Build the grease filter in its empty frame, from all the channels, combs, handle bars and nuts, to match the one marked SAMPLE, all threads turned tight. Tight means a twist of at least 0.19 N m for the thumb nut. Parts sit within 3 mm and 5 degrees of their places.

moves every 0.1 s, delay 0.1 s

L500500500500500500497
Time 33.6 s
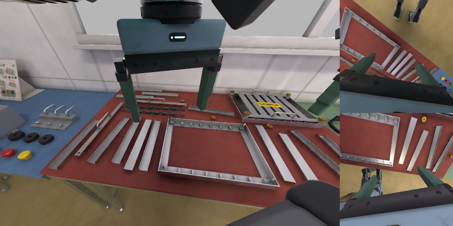C539 R599541301501600500596499527110e633495233 L504533289500600500404500474110e433497264 E484540

R505500501 L499503502500495500500
R512500503 L497509506500488500493
R522500507 L494517511500478500500
R532500510 L491525516500469500492
R538500511 L490529520500462500500
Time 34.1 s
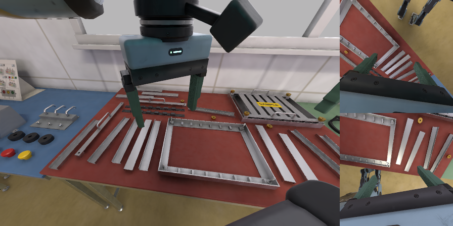C539 R606541303500600500596500527110e635497233 L502538292500600500413500451093e432498264 E484540

R539500511 L489531521500459500492e494503501
R533500510 L488532521500458500500e495502500
R523500507 L488531521501458500493
R513500504 L489531521501458500500
L489531521500457500492
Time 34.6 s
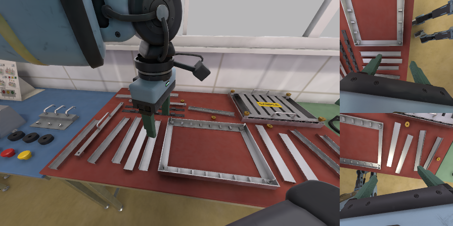C539 R622541308500600500596500527110e638502234 L496555303500600500472500404077e429501265 E484540

R501500500 L489532521500457500500
L489532521501458500492e502506504
L489532521501458500500e504505504
L488532521500458500493e505508506
L488532521500458500500
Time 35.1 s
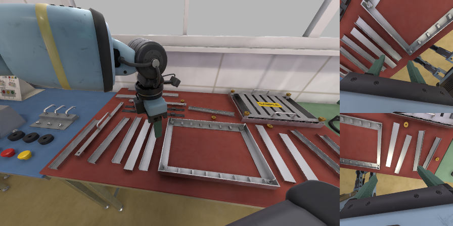C539 R623541308501600500596500527110e638502235 L490575316500600500556500417054e430506269 E484540

L489532521501458500493
L489530521501459500500
L489529520500461500497
L491524516500467500500
L494518511501477500500
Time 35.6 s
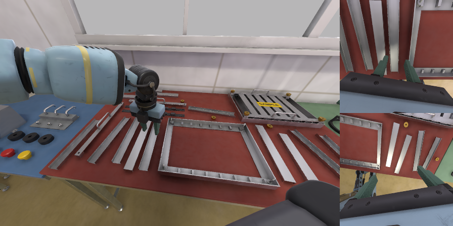C539 R623541308501600500596500527110e638502234 L484589326500600499596500470044e432512272 E484540

L497509506501487501500
L499503502
L500500501500499500500
hold
L500500500
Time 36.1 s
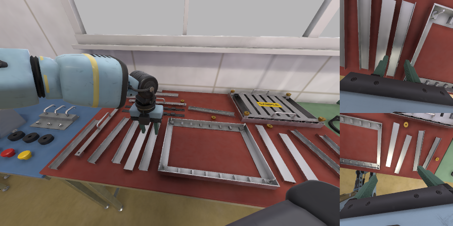C539 R623541308501600500596500527110e638502235 L483593329499600500599501487044e434514274 E484540

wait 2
E502503
E516521
E537547
E555571
E558576
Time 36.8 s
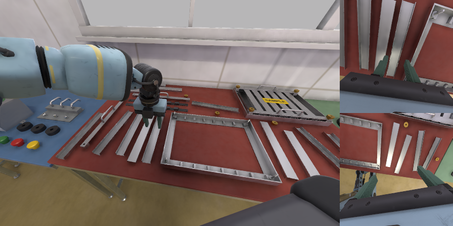C544 R627539302501600500598500522110e638500228 L489591330499600500598501481044e437513278 E488544

E544558
hold
hold
hold
hold
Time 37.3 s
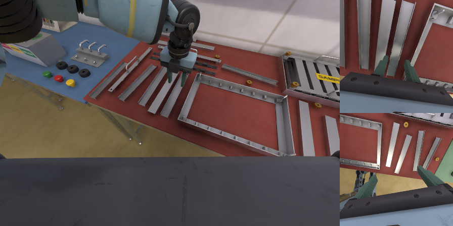C560 R640533277500600500600500500110e635495202 L511585335499600500592501461044e449507295 E500560

hold
hold
L500510500
L500522500e502509503
L500533500e505513504
L500537501500501499500
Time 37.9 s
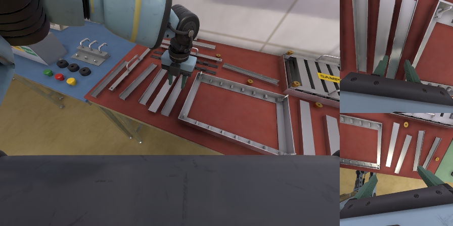C560 R640533277500600500600500500110e635495202 L511592335499600500592501461044e450509296 E500560

L500532500
L500521500
L500510500
hold
hold
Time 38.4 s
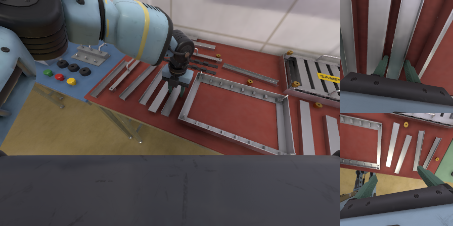C560 R640534277500600500600500500110e635495202 L511604335500600500592500460044e451516298 E500560

L500499500500500500483
hold
L500500500
hold
R500502501500500500494 L500499500
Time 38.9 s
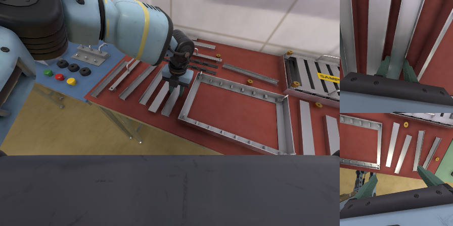C560 R640533277500600500600500500110e635495202 L511604335500600500592500460036e451516298 E500560

R499509503 L500490500
R497520506500500500487 L498480498500499500500
R495533509e505508504 L487475490500497500500
R494544512501501500486 L474474480500494500500
R493549514 L465478472500491500500
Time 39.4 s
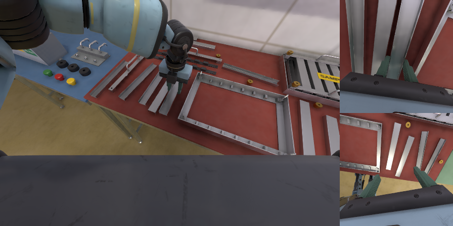C560 R639544280500600500600500500084e636497203 L508596332500600500593500463035e448511297 E500560

R493550515500500500486 L461484469500490500500e454478489
R493551515500500500500 L460488468499491500500e448491491
R493551515500501500487 L462489470499491500500e450498491
R493549514 L470491477499493500500e460502492
R494546513501500500495 L480494485500495500500e472506495
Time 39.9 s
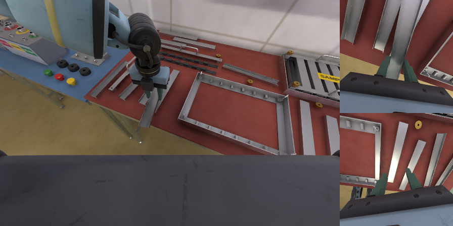C560 R635572288501600500600499498050e642506211 L487588316500600501598500479035e423501291 E500560

R496536511501500500500 L490497492e486505498
R497524508
R499511504
hold
hold
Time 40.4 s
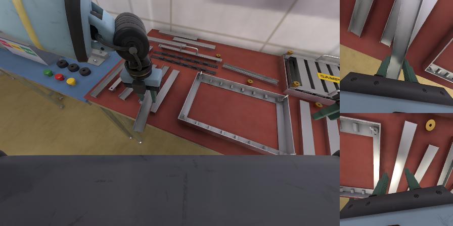C560 R634586293501600500600499498045e646514218 L484587313500600501598500482035e415503290 E500560

L500500500
hold
B501498498
B504493491
B507485481
B511477471
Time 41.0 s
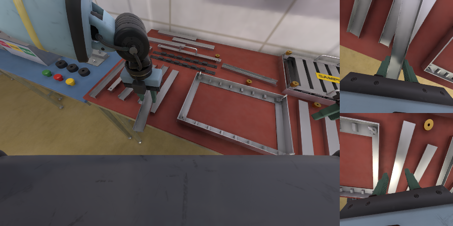C560 R634585293501600501600499498045e646514218 L484587314501600501598500482035e416503290 E500560

B513471465
B515468461
B515468460
B514469461
B512473466
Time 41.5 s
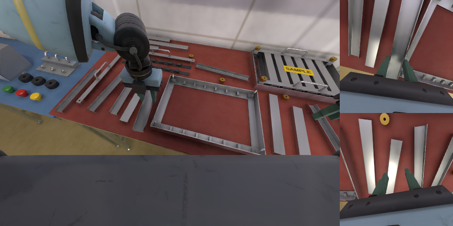C560 R634586293501600501600499498045e646514218 L484587313500600501598500482035e415503290 E500560

B510479473
B507486482
hold
R498499499
hold
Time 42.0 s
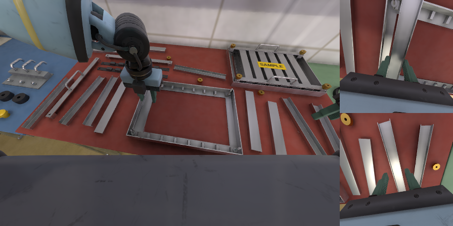C560 R633586293500600500600500498045e645514218 L483587313500600501598500482035e415503290 E500560

hold
hold
hold
hold
hold
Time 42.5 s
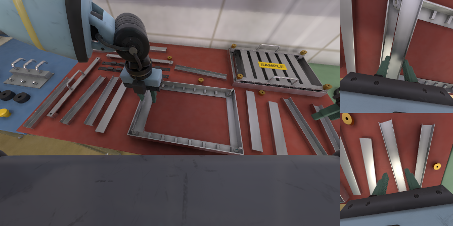C560 R633586292501600500600499498045e645514218 L484587313500600501598500482035e415503290 E500560

hold
R501500500
R501499499e501503498
R502498498500501500500e501504497
R502497498e502506495
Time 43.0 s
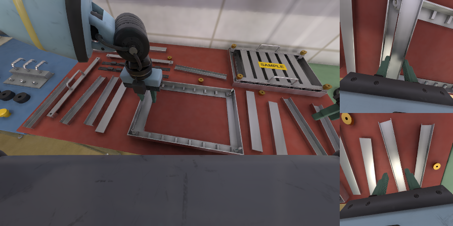C560 R634586292501600500600499498045e646515218 L484587313500600501598500482035e416503290 E500560

R503497497500502501500e502508495
R503496497e503511493
R503496496500501501500e503512494
R503495497500501501500e503513495
R502495498e503514496
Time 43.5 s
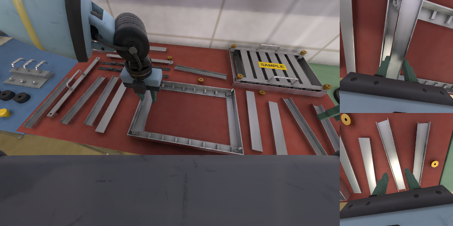C560 R635584291499600501600501496045e647519215 L484587314500600501598500482035e415503290 E500560

R501495499500501500500e503516498
R500495499e502514499
R499495500500500501500e502514501
R499494501e502514503
R499493502499499500500e502512504
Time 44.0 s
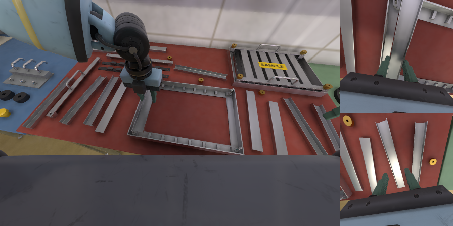C560 R635581290498600501600502495045e648527213 L484587313500600501598500482035e415503290 E500560

R498494502e502513505
R498493502500499500500e501510505
R498493503500499499500e501508505
R498494502e501507506
R498495502500499499500e501506505
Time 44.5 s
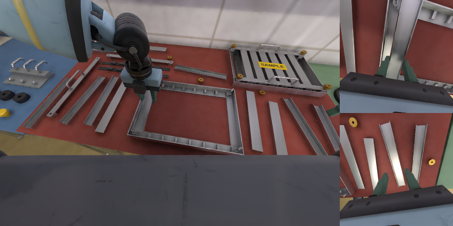C560 R635577291499600500600501496045e649532216 L484587313500600501598500482035e416503290 E500560

R499496502
R499497501500499500500
R500498501
hold
R500500500
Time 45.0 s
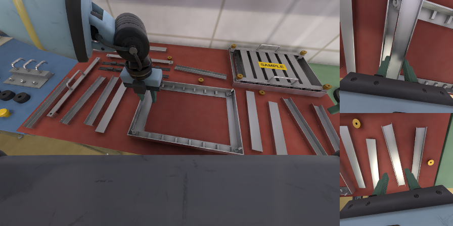C560 R634575292500600500600500498045e649534218 L484587314500600501598500482035e416503290 E500560

hold
hold
R500506500 L500507500
R500512500500500499500 L501513500
R500519499 L501516500
R500522499 L501514501
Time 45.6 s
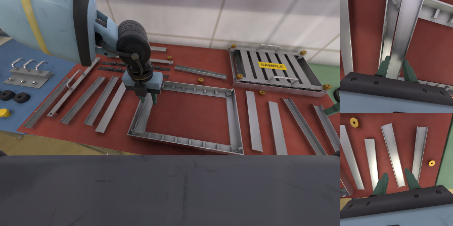C560 R634578292500600500600500498045e649534217 L484591313500600501598500482035e416504291 E500560

R500519499499500500500 L500508500
R500513500 L500502500
R500507500
hold
hold
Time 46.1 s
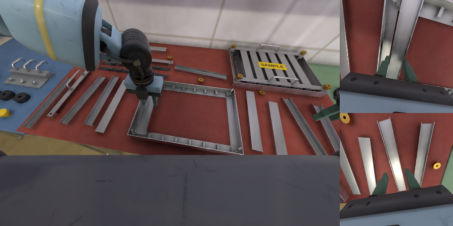C560 R634586292500600499600499498045e649534217 L484594314500600501598500482035e417506292 E500560

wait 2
R500503500 L500499500501500500500
R499507500 L500499500503500499500
R499509500500499499500 L500501500504500499500
R499509500 L500503499503501499500
R500510500501500500500 L499504497
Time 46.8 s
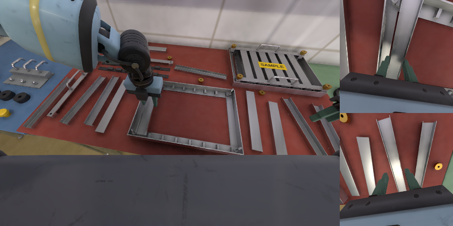C560 R634588292501600499600499498045e649534217 L484594314501600504598500482035e416505292 E500560

R500511499 L499503495501500500500
R500513499 L499502496500499500500
R499515499 L500502498499500500500
R499516500 L500504499497500501500
R499515500 L500506499
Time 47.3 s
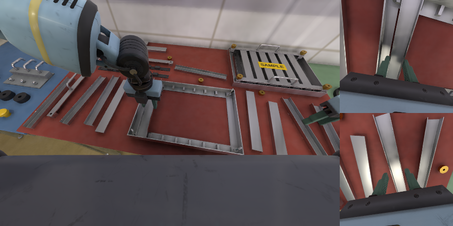C560 R634596292501600500600499498045e649534217 L484596312502600504598499482035e416506292 E500560

R500513500500500499500 L500508500498500500500
R500510500 L500509500
R499507499 L500508501499500500500
R500506500 L500506501
R501506500 L500504500
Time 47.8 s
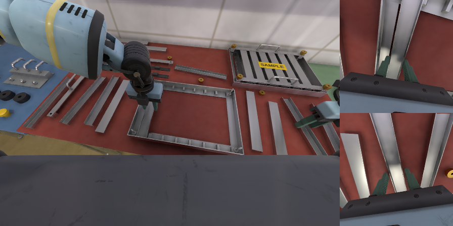C560 R633601292502600500600498499045e649535217 L484600312501600501598499482035e417509293 E500560

R500506500 L500503500
L500502500
R500501500
hold
R500500500500500500482 L500500500499500500510
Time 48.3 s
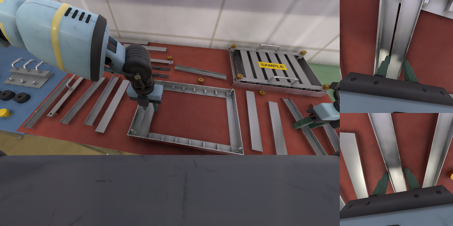C560 R633604292502600500600498499045e649535218 L484602313501600502598499482035e417510294 E500560

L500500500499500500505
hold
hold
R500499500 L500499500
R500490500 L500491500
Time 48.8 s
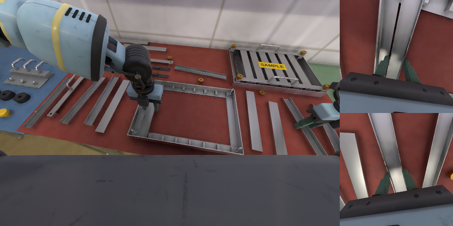C560 R633604292502600500600498499036e649535218 L484602313501600501598499482040e417510294 E500560

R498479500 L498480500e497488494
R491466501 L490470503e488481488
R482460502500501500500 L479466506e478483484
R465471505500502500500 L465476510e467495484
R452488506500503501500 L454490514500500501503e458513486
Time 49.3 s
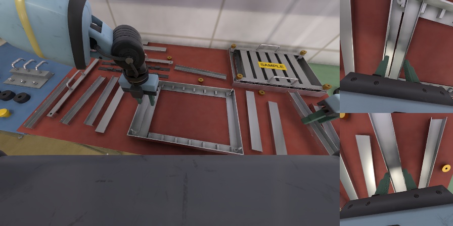C560 R629591293502600500600498498036e649535218 L479590314501600501598499482040e412504289 E500560

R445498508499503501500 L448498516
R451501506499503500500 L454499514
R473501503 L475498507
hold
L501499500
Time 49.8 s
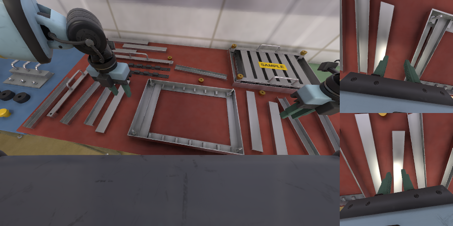C560 R607587295502600500600498493027e649541231 L458587320501600501598500482043e394509281 E500560

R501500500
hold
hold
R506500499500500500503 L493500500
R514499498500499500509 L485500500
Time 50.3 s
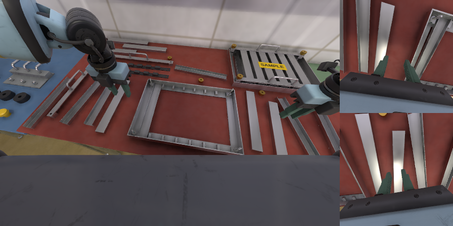C560 R607588296502600500600498493027e648541231 L457587321500600501598500482043e394509282 E500560

R523497497 L474500499e479512488
R530496496500498500507 L465500499e473515483
R533496496500498500500 L462501500e474513481
R532496496500498500500 L464500500499500501500
R525497497500498500500 L472501500499500501500
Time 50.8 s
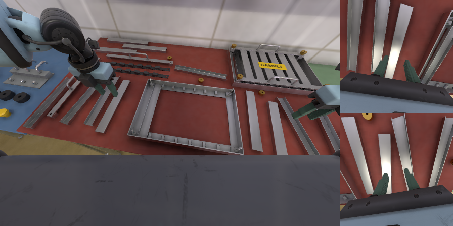C560 R620586294502600500600498496043e649537223 L443587321500600501598500482043e383514274 E500560

R516498498 L482500500
R508499499 L491500500
R503500500500500500503
hold
hold
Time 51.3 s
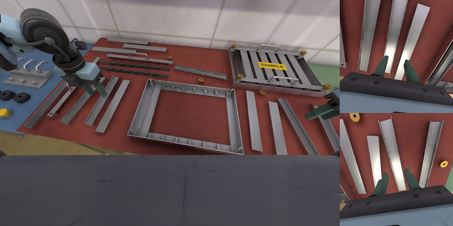C560 R627585293501600500600499497046e649535219 L434587321500600501598501482043e378516270 E500560

hold
R499506500
R499514499
R500523499501500500500
R500529500
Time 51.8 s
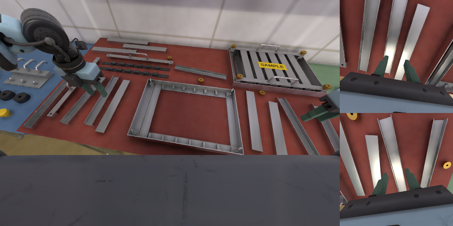C560 R627589293501600500600499497046e649535219 L434587321499600501598501482043e378516270 E500560

R500530500
R500526500
R500519500
R500513500
R500506500
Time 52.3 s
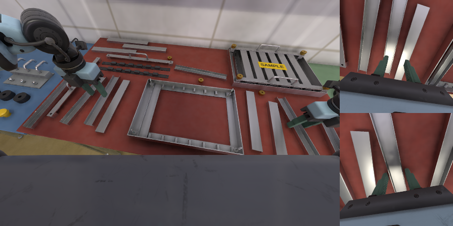C560 R627603293501600501600499498046e649536219 L434587321499600501598501482043e378516270 E500560

hold
hold
R500500500500500500481
hold
hold
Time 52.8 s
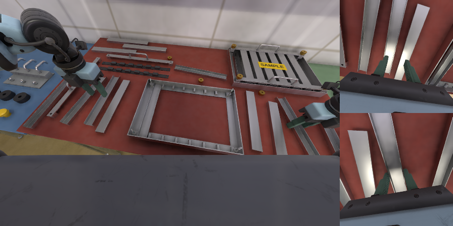C560 R627604293501600501600499498036e649536220 L434587321499600501598501482043e378516270 E500560

hold
R500495500 L496500501500501500500
R500486500 L489499504500502500500
R496474501 L478499508500503500500
R490463501500501500500 L468498511500504500500
R478465503 L462498513500506500500e488511488
